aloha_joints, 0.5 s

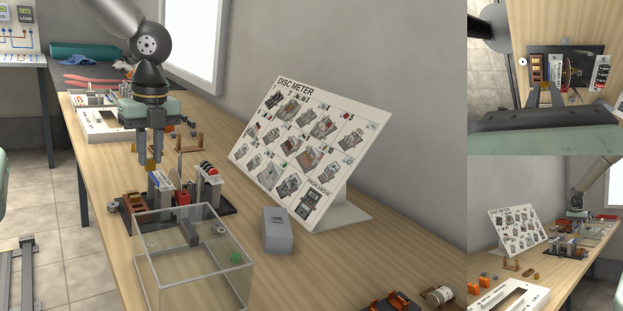R joints 41 14 13 116 -4 50 -121, 414 -214 133, 0 0 -100, 100 8 0, 20. Torso joints 469. Base. Camera 229 -834 414, 49 79 -38, 87 -49 10
[0.711, 0.252, 0.219, 2.020, -0.072, 0.874, -2.104, 0.18, 0.469, 0.000, 0.000, 0.000]

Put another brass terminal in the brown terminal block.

[0.722, 0.321, 0.183, 2.152, -0.089, 0.674, -2.055, 0.10, 0.469, 0.000, 0.000, 0.000]
